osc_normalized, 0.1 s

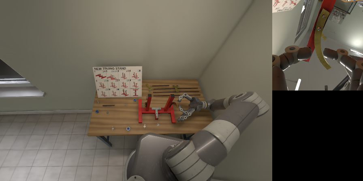R 478 -56 182, -18 98 6, -94 -16 -31, 22, tips 0 -24 158, 30 122 160, 0 21 160, -30 120 161. Base. Camera 9 171 981, 54 12 -83, 22 -98 0

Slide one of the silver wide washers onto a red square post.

[0.000, 0.000, 0.000, 0.000, 0.000, 0.000, 0.71, 0.000, 0.000, 0.000, 0.000, 0.000, 0.000, 0.000, 0.000, 0.000, 0.000, 0.000, 0.000, 0.000, 0.000, 0.000]
